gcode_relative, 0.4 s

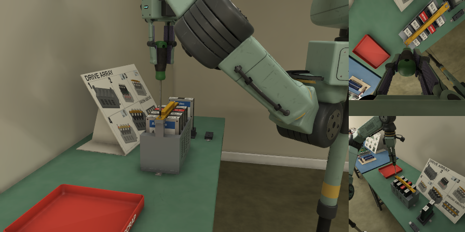R 593 -61 335, 1 -3 -100, -68 -73 1, 31. Base. Camera 406 682 385, 19 -95 -27, -98 -20 1

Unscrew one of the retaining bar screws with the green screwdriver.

G91 G1 X1.4 Y0.2 Z0.2 A1.2 B-0.8 C-51.1 S1.0
